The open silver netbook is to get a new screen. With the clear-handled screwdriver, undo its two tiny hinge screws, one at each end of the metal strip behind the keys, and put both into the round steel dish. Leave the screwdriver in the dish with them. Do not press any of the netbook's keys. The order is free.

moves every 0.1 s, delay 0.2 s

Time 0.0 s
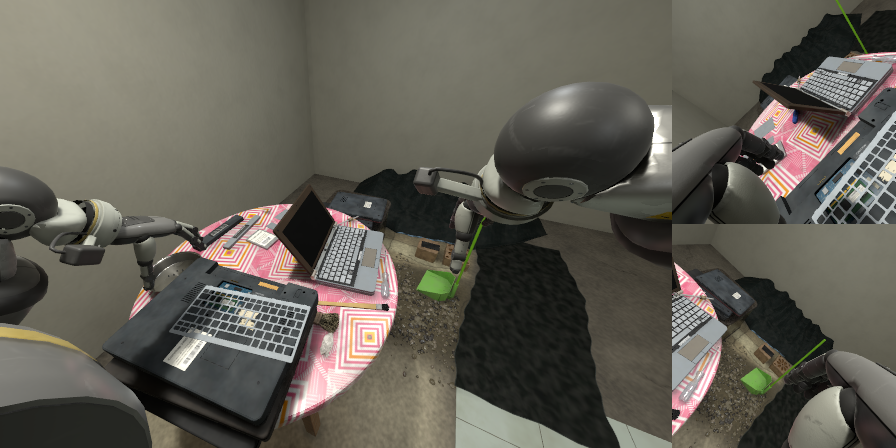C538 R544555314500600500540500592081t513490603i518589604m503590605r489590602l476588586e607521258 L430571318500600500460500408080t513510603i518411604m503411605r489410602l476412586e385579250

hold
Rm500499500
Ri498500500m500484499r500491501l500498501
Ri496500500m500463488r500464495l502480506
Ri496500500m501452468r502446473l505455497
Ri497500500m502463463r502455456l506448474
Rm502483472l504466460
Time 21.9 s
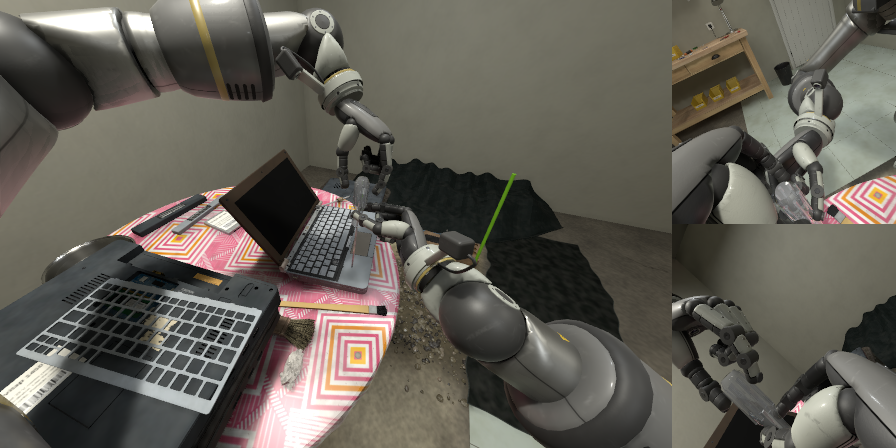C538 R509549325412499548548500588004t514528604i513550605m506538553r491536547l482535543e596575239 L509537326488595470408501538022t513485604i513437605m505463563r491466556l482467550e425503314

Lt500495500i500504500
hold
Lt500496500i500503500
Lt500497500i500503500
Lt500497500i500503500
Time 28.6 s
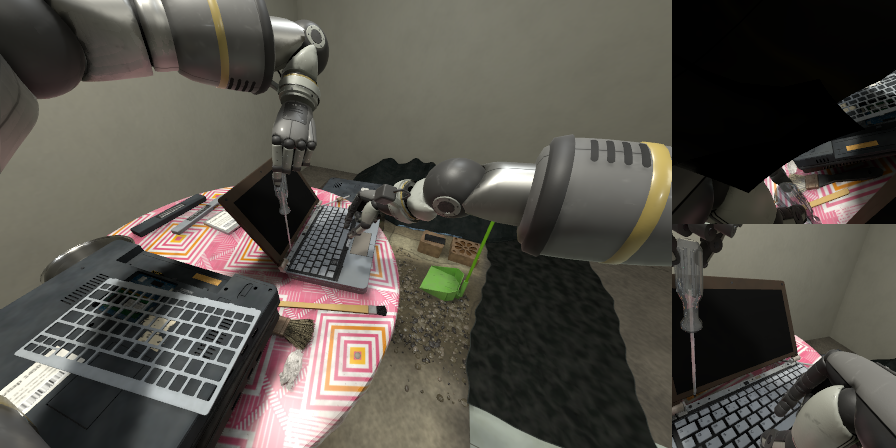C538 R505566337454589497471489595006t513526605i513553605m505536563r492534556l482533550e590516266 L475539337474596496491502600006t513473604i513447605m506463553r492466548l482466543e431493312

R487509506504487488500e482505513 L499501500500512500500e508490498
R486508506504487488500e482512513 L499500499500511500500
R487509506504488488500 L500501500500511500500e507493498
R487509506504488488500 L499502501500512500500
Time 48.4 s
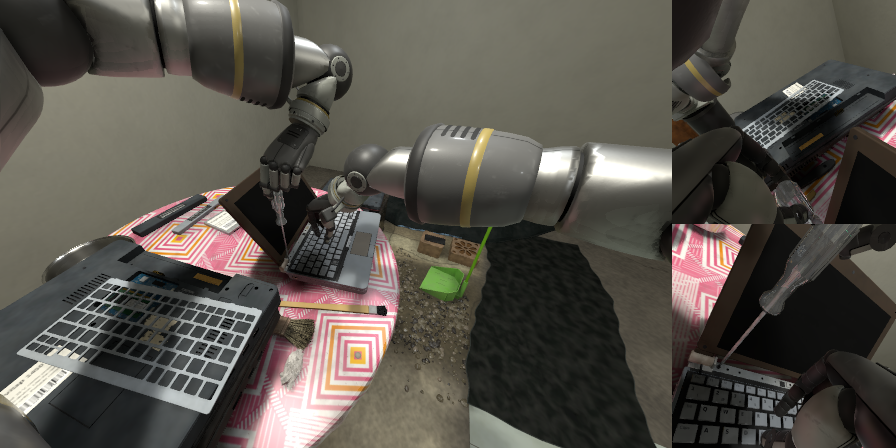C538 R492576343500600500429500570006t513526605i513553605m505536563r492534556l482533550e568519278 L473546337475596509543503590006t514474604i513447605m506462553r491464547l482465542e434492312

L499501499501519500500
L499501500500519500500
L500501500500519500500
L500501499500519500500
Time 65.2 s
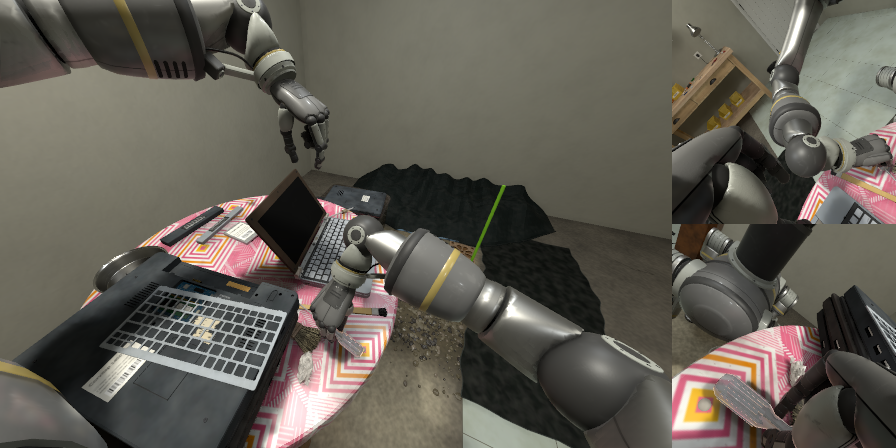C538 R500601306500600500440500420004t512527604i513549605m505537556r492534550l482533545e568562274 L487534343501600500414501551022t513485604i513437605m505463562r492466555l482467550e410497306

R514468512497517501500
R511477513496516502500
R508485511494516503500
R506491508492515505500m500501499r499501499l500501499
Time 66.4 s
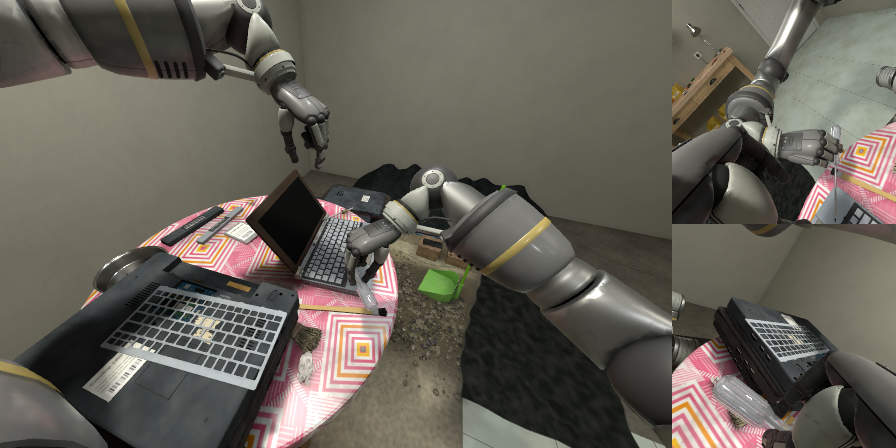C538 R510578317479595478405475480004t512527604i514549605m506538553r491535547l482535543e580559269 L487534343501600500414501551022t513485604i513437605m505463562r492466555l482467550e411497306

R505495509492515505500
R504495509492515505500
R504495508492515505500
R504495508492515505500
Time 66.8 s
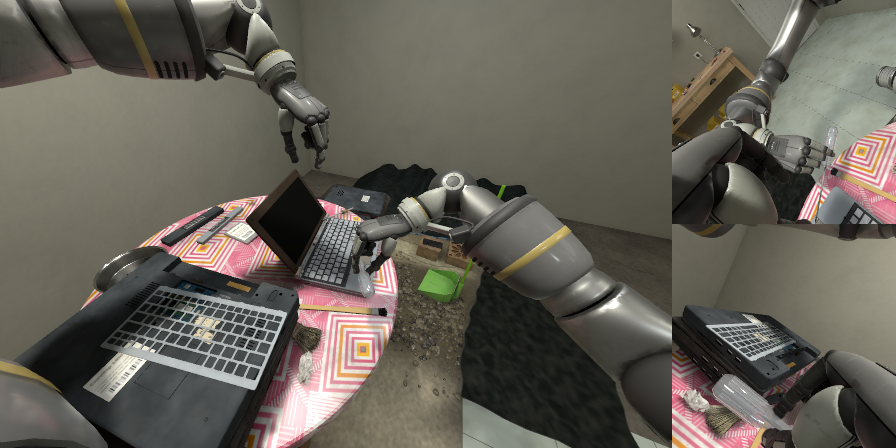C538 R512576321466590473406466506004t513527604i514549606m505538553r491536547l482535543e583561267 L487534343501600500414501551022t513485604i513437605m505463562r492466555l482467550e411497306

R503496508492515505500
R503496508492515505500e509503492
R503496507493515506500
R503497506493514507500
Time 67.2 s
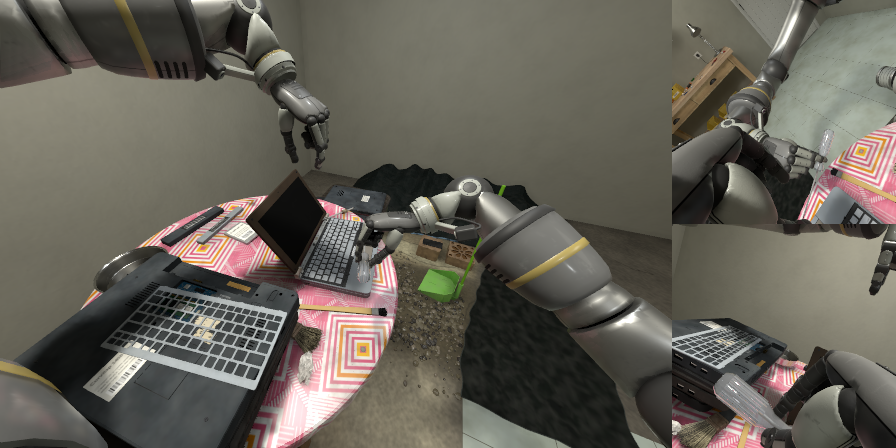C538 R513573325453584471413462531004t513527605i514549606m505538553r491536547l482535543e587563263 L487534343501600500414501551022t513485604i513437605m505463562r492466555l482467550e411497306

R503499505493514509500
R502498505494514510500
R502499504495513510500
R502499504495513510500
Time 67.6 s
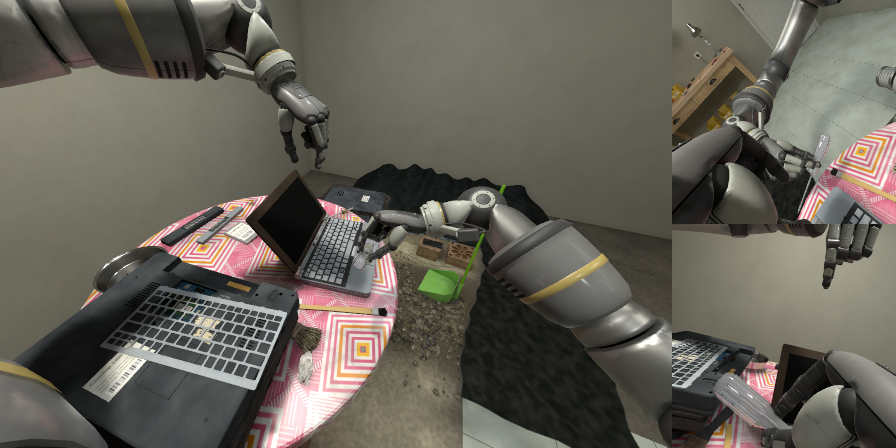C538 R514572327438574475427457554004t513527605i514549606m505538553r491536547l482535543e590568258 L487534343501600500414501551022t513485604i513437605m505463562r492466555l482467550e411497306

R502499503494513510500
R501499503494514510500
R501499504494514511500e505510486
R501499504494513511500
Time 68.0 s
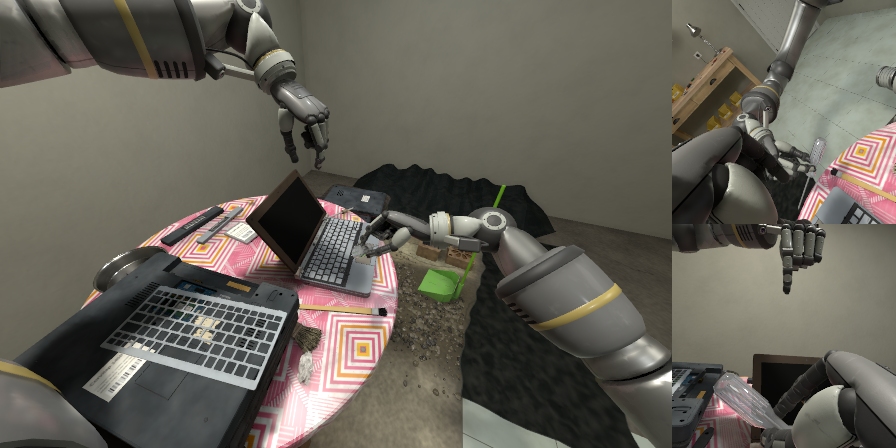C538 R514571329423562483447453571004t513527605i514549606m505538553r491536547l482535543e591574252 L487534343501600500414501551022t513485604i513437605m505463562r492466555l482467550e411497306

R501499503495513510500
R501500503495514510500
R500500503494514510500
R499500504494513510500
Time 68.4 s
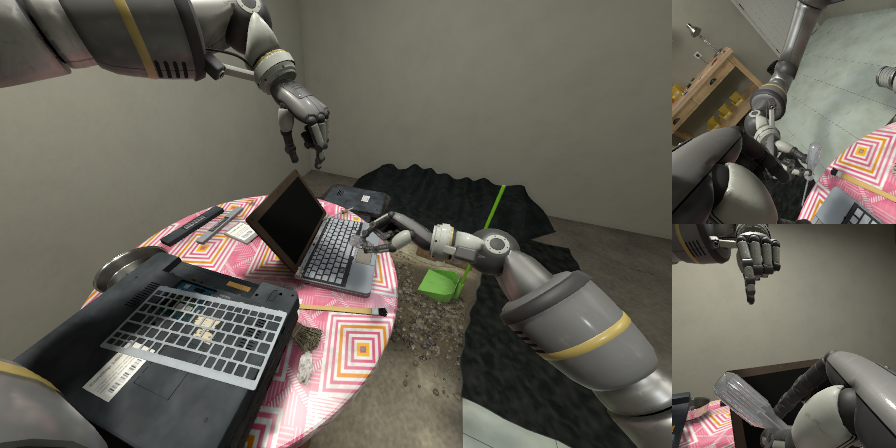C538 R514570331412547496471453583004t513527605i514549606m505538553r491536547l482535543e593577245 L487534343501600500414501551022t513485604i513437605m505463562r492466555l482467550e411497306

R500500504494513510500
R500500503495513510500
R500499502496511508500e512487498
R499500501496508506500e509489500
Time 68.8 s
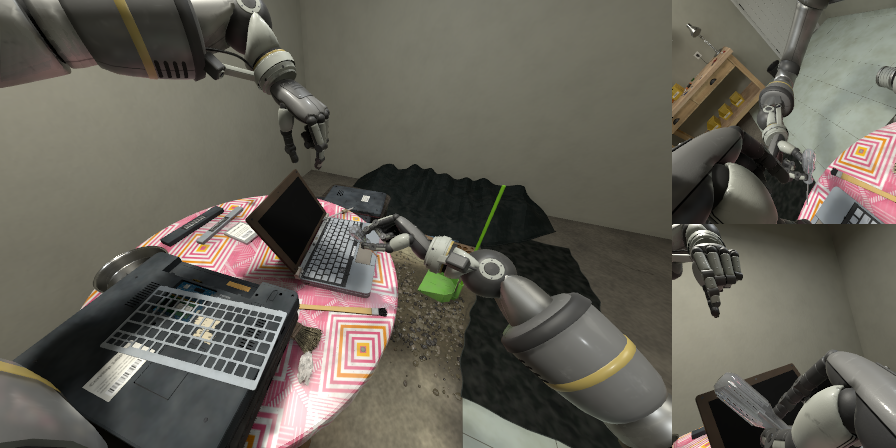C538 R514569334406534510495459591004t513527605i514549606m506538553r491536547l482535543e596578242 L487534343501600500414501551022t513485604i513437605m505463562r492466555l482467550e411497306

R500500501496507506500e499505496
R498500501496508507500e484526490
R498499503496510508500
R499499503495512509500
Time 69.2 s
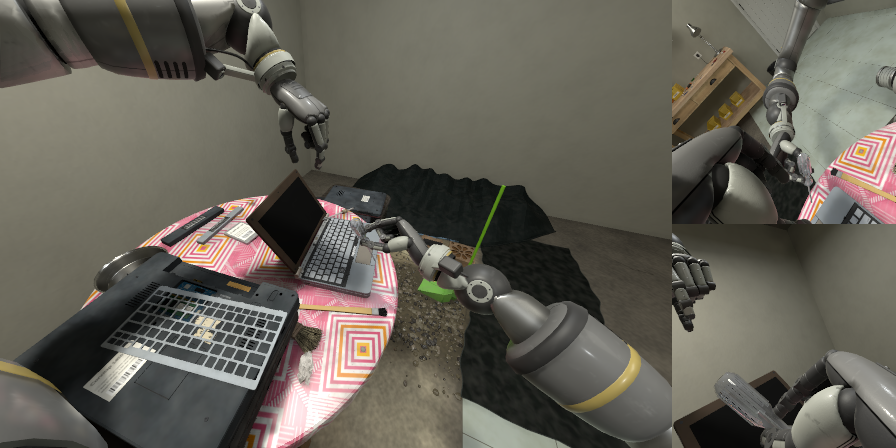C538 R513569334405525521511465593004t513527605i514549606m505538553r491536547l482535543e595580240 L487534343501600500414501551022t513485604i513437605m505463562r492466555l482467550e411497306

R500500504494514510500
R500500504494514510500
R499500503494514510500
R499500503495514510500
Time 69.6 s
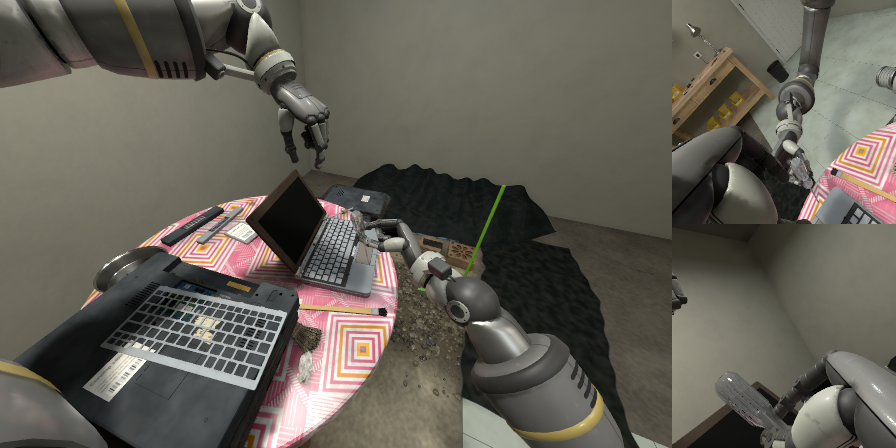C538 R513568336408514537533476591004t513527605i514549606m506538553r491536547l482535543e573600232 L487534343501600500414501551022t513485604i513437605m505463562r492466555l482467550e411497306

R498499503495514510500
R499500503495511508500
R499500501497506504500
hold
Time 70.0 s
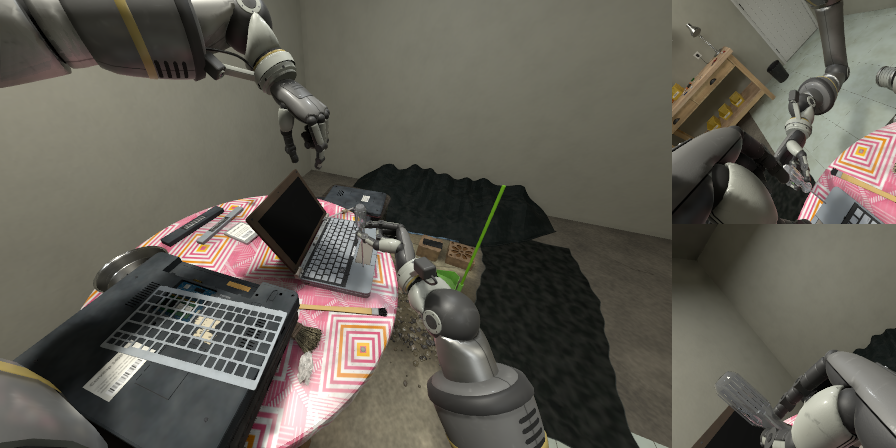C538 R513568338416504554554490584004t513527605i514549606m506538553r491536547l482535543e549608227 L487534343501600500414501551022t513485604i513437605m505463562r492466555l482467550e411497306

hold
R499499502498505504500e485501499
R498499503496510508500e469502497
R498499502497508506500
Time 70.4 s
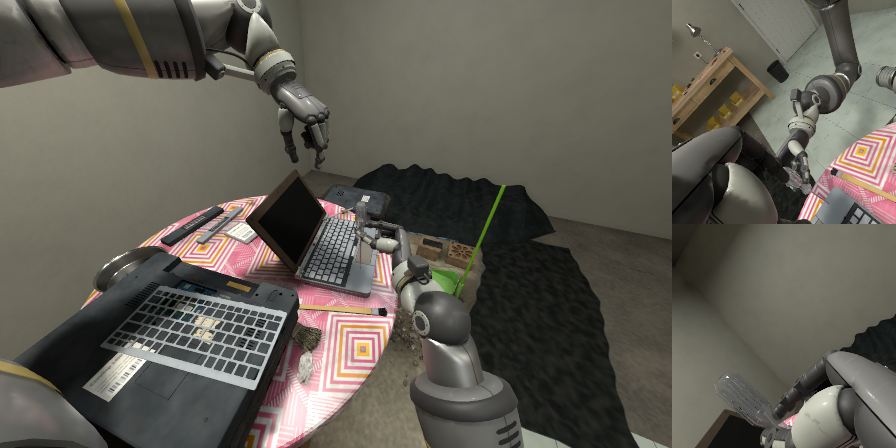C538 R513568339418503558557493582004t513527605i514549606m506538553r491536547l482535543e544609227 L487534343501600500414501551022t513485604i513437605m505463562r492466555l482467550e410497306

hold
hold
R500500499
L500500500500499500500
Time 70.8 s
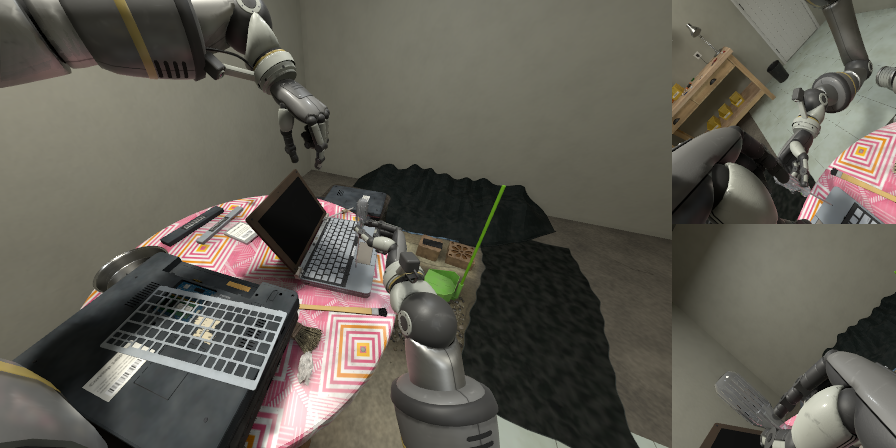C538 R513567340424500565565500576004t513527605i514549606m505538553r491536547l482535543e537609226 L487534343501600500414501551022t513485604i513437605m505463562r492466555l482467550e410497306

R500500500 L506502500498493500500
L511503499496486500500
L513503499495483500500
L513503499495482500500
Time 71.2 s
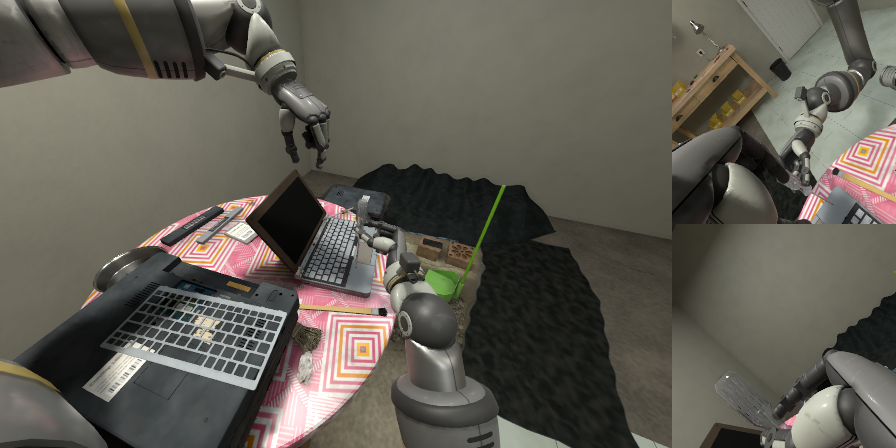C538 R513567339424500565565500576004t513527605i514549606m505538553r491536547l482535543e537609226 L488535343501600498410502544022t513485604i513437605m505463562r492466555l482467550e411497306

L513503499495483500500
L513503499495483500500
L512503499495483500500
L512502499495483500500
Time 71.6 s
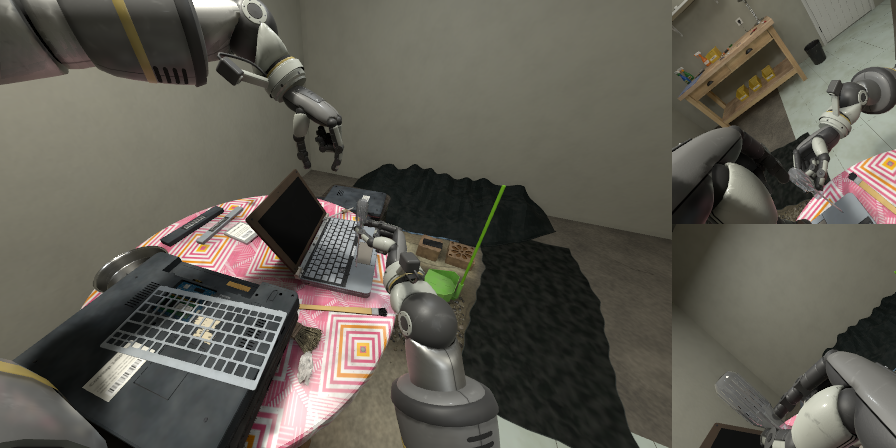C538 R513567339424500565565500576004t513527605i514549606m505538553r491536547l482535543e537609226 L494536342502600490402504519022t513485604i513437605m505463562r492466555l482467550e411495305

L512502499495483500500
L512503499495483499500
L512504499495483499500e503490496
L511503499494483500500
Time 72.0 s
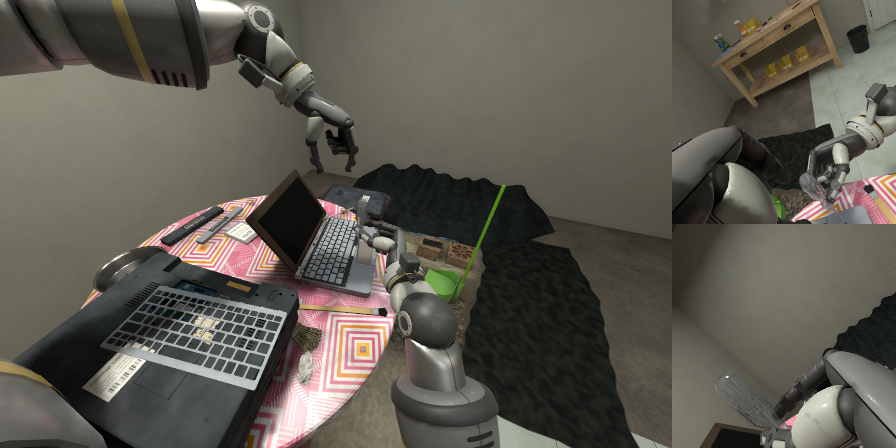C538 R513567339424500565565500576004t513527605i514549606m505538553r491536547l482535543e537609226 L500537342506598483400504492022t513485604i513437605m505463562r492466555l482467550e411493304

L510503499495483500500e503492497
L509503499495483500500e501497499
L509503499495483500500
L509504499495483500500
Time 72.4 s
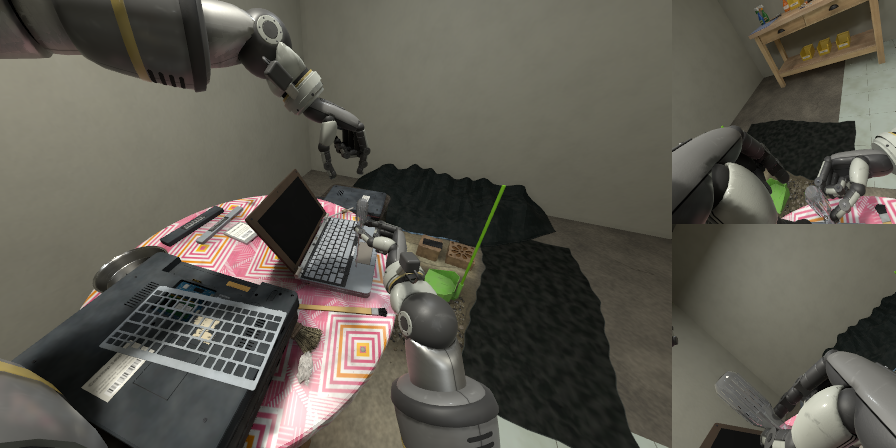C538 R513567339424500565565500576004t513527605i514549606m505538553r491536547l482535543e537609226 L505539341511597478406503466022t513485604i513437605m505463562r492466555l482467550e412489303

L511506499496482500500e508487496
L512509499497482500500e509488497
L509513499498482500500e510487496
L505517499500483500500e510486495
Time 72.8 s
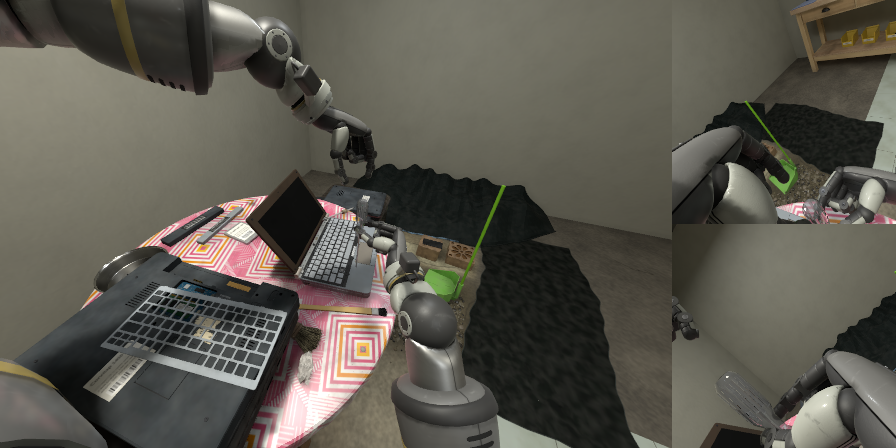C538 R513567340424500565565500576004t513527605i514549606m505538553r491536547l482535543e537609226 L510541341518595475419500442022t513485604i513437605m505463562r492466555l482467550e416484302

L501522499500487500500e509490497
L500525500500491499500e508496501
L499524501e505504505
L499519500500499500500e500509507
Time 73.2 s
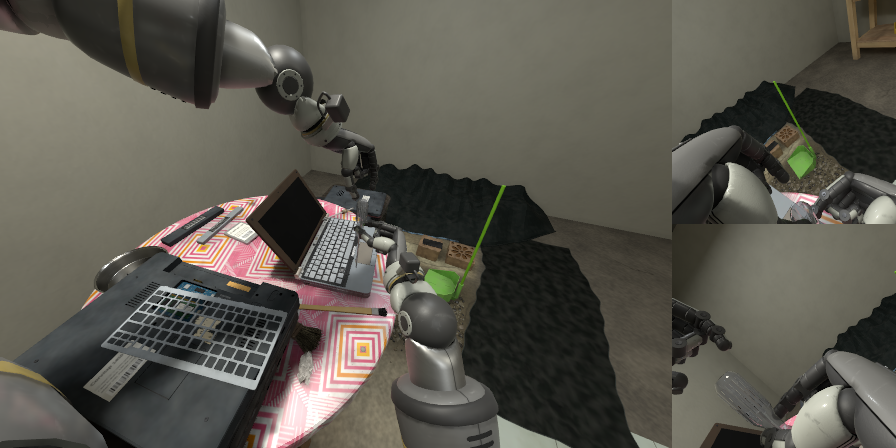C538 R513567339424500565565500576004t513527605i514549606m506538553r491536547l482535543e537609226 L512549341523595479434499425022t513485604i513437605m505463562r492466555l482467550e420480301

L499510499
Rt502513496i501489496 L500503500
hold
hold
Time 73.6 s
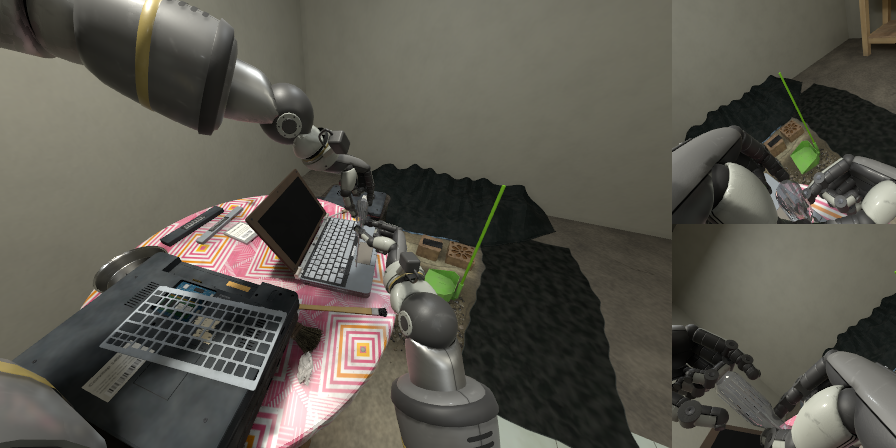C538 R513567339424500565565500576004t513527605i514549606m505538553r491536547l482535543e537609226 L511556341524595479435500424022t513485604i513437605m505463562r492466555l482467550e420482302

L500499500t500499500i500502500
L499498500t500495500i500505500e496504501
Le496506502
Li500505500
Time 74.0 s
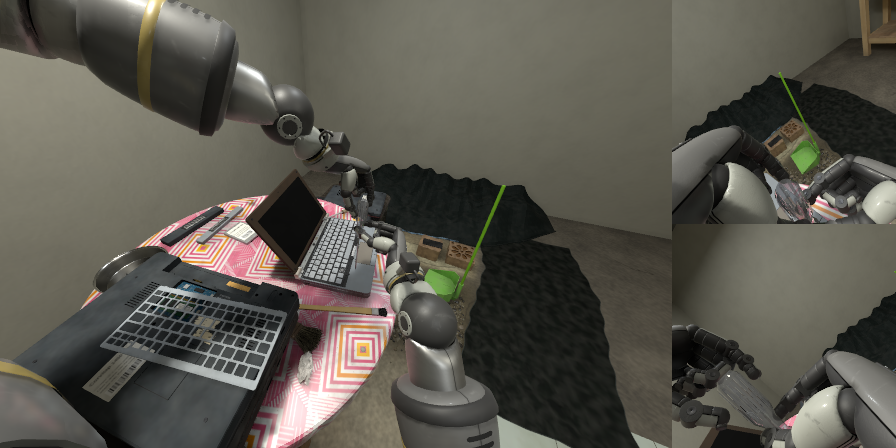C538 R513567339424500565565500576004t513527604i513549605m506538553r491536547l482535543e537609226 L511556341524595479435500424021t513485604i513438605m505463562r492466555l482467550e419483303

Lt500496500i500505500
Li500505500
Lt500497500i500505500
Lt499496500i500505500
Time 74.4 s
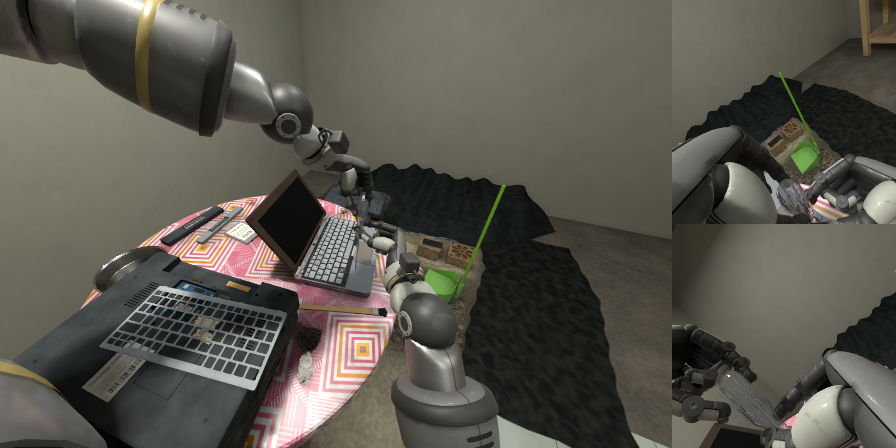C538 R513567339424500565565500576004t513527604i513549605m506538553r491536547l482535543e537609226 L511556341524595479435500424013t513479604i513444605m505463562r492466555l482467550e419484303

Li500505500
L500500500t500496500i500501500
Lt501497499i501505498
Lt501490497i502512496m500500498r500500498l501500498
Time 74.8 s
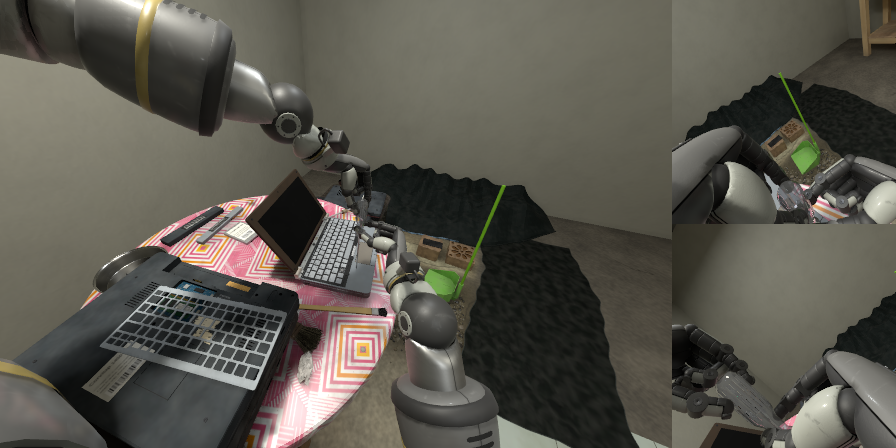C538 R513567339424500565565500576004t513527604i513549605m506538553r491536547l482535543e537609226 L511556341524595479435500424009t512477605i513447606m505463562r492466555l482467550e419484303

Lt501484495i503518493m500500497
Lt502483494r500500497
Lt502482494i503517493m500500497l501500498
Lr500500498
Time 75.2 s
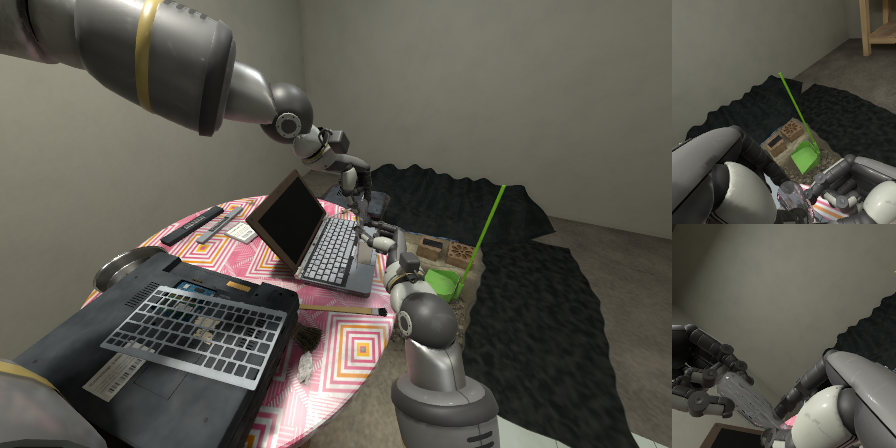C538 R513567339424500565565500576004t513527604i513549605m506538553r491536547l482535543e537609226 L511556341524595479435500424007t513476604i513449605m505463561r492466554l482467549e419484303

Rt501510497i501492497 Lm500500497r500500498l500500498
Rt500503499i500497499 Lr500500498l500500498
Rt500499500i500501500
Lm500500498r500500498l500500498
Rt500499500i500501500
Ri500501500
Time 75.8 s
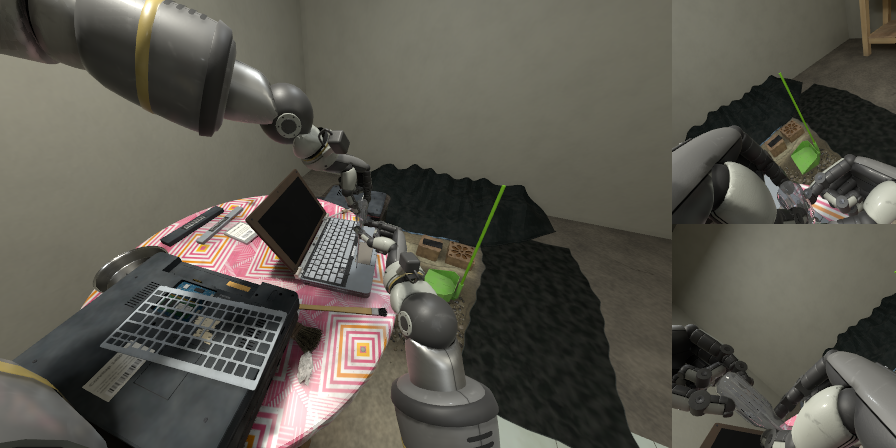C538 R513567339424500565565500576007t513525605i513551606m506538553r491536547l482535543e537609226 L511556341524595479435500424007t513475604i513449605m505463556r492466550l482467545e419484303

Rt500497500i499503500 Lm500500498r500499498l500499499
Rt500493500i499507500m500499502r500499502l500499502
Rt500492500i499508500m500500504r500499503l500499503
Rt500496500i500506500m500499507r500498506l501498504 Lm500499498r499499499l500499499
Rr500500504l501499504
Rm500501503r500500502l500500503
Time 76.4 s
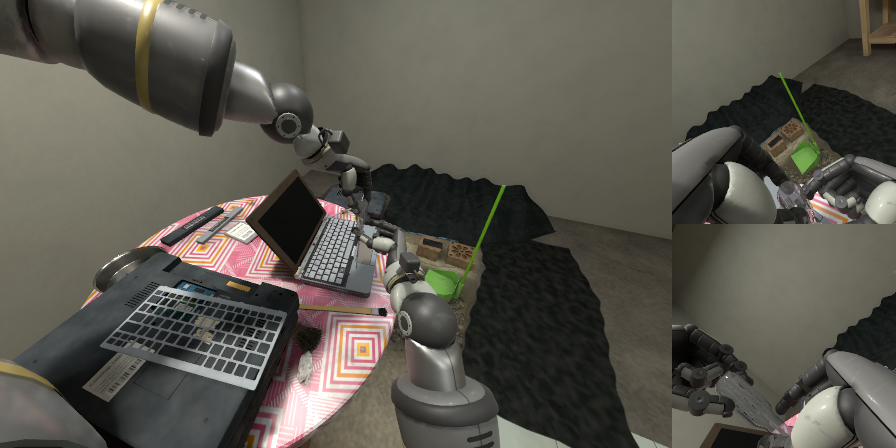C538 R513567339424500565565500576017t512518605i512558606m506537555r491535549l482534545e537609226 L511556341524595479435500424007t513475604i513449605m505463554r492465548l482466544e419484303

Rm500500502r500500502l500500502
Rm500500502
R501500499m500500502l500500501
R505500495r500500502l500500501e513501497
R511500491m500500501e525502493
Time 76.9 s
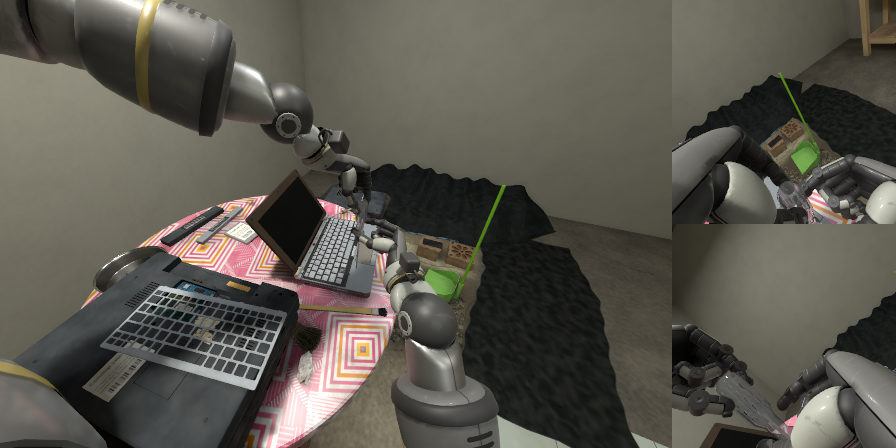C538 R513567339424500565565500576017t512518605i513560606m506537561r492534553l482533549e537609226 L511556341524595479435500424007t513475604i513449605m505462552r491465547l482465543e419484303

R517500486e531502490
R518499484l501500501e532501487
R511500490
R504500497
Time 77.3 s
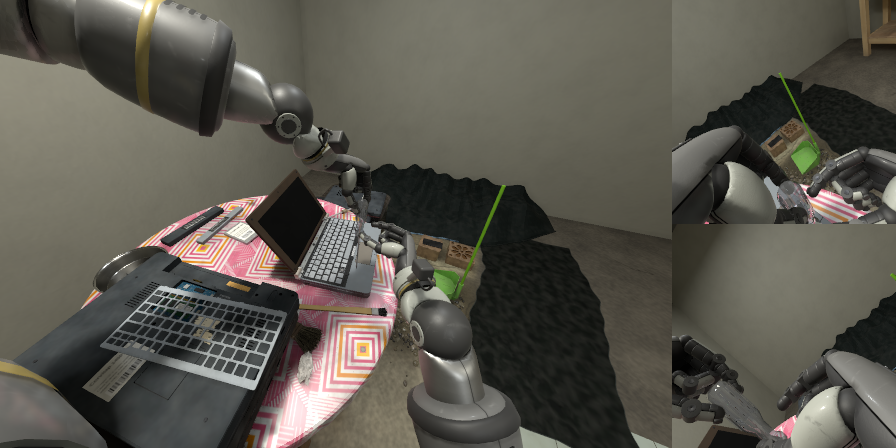C538 R518567335424500565565500576017t512518605i513560606m506537562r492534555l482533549e550609222 L511556341524595479435500424007t513475604i513449605m505462552r491465547l482465543e419484303

R500500500
R500500500
R501499500499500499500t500503500i500497500 L499500500500501500500
R506499502493500497500t500506500i500494500e516495510 L496499501500506500500
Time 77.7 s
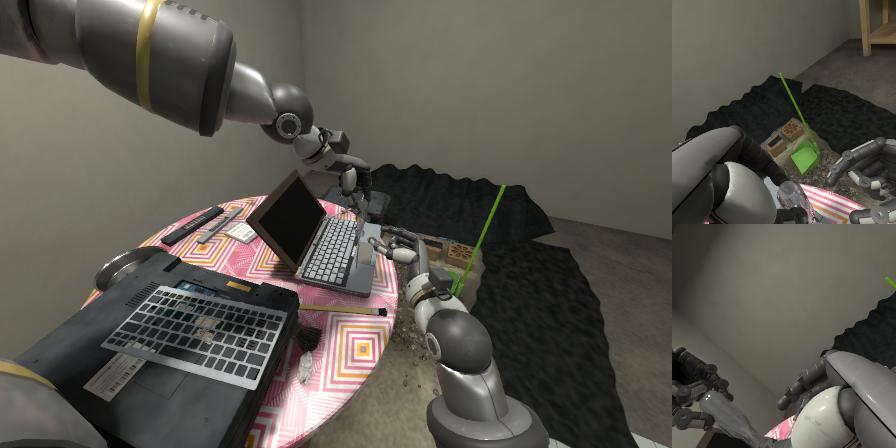C538 R520567333424500565565500576017t512518605i513560606m506537562r492534555l482533550e551610221 L511556341524595479435500424007t513475604i513449605m505462552r491465547l482465543e419484303

R511499505487500495500i500494500e530490519 L493500503500511500500
R512500507484500494500t500503500i500497500e535485524 L492501503500513500500
R510500507484500494500t501505499i501494499l500500499e534481526 L491499502500514500500
R506502508484500494500t500501500i500499500l500499500e530479527 L491498501500514499500
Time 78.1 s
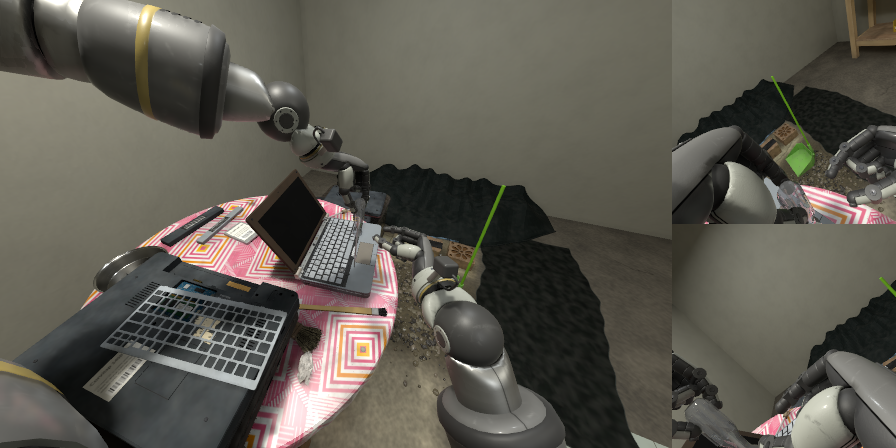C538 R523567334424513564565507576010t513524605i513555606m506537562r492534555l482533550e562606228 L509556341522595477427500432007t513475604i513449605m505462552r491465547l482465543e413492305

R500507509484499493500t500501500e524479527 L491500502500514499500
R497508509490496491500e519482521 L492500503500514500500
R496506507496492490500 L492499502500513500500
R495505505499489489500l500501500 L492499502500513499500
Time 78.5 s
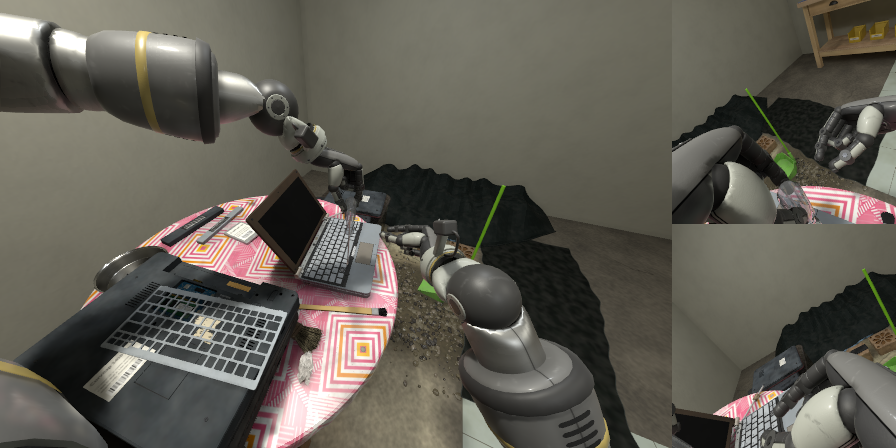C538 R525570338426535558565517574007t513525604i513553606m506537562r492534555l482532550e572597239 L505556342517595473414500449007t513475604i513449605m505462552r491465547l482465543e409501307

R494504505501487488500 L491500502500514499500
R494504505502487488500 L492500502500514500500
R495504505502487489500 L492499502500513500500
R494504504502487489500 L492500502500513500500
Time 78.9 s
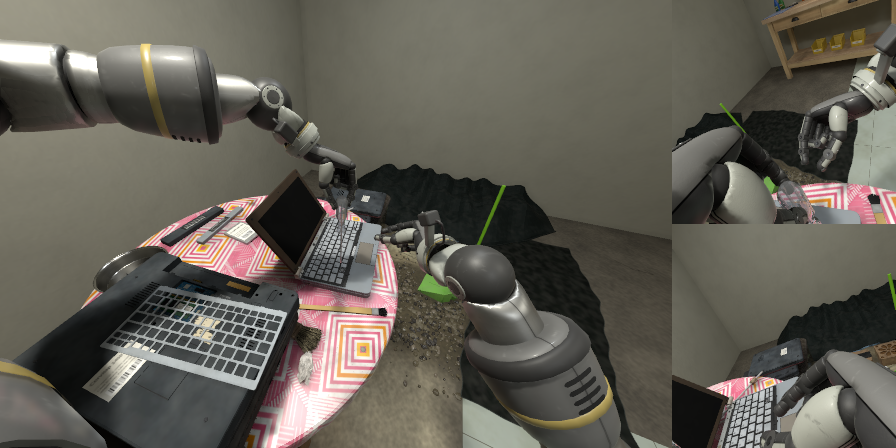C538 R523573340425548545554507584007t513525605i513553606m506537562r492534555l482533550e579591243 L501555343512595470405501468007t513475604i513449605m505462552r491465547l482465543e409506308

R493505505502487489500 L492500502500514500500
R493506506502488489500 L492500502500514500500
R492505505502488488500 L492500502500514500500
R491505505502487488500 L493499502500513500500
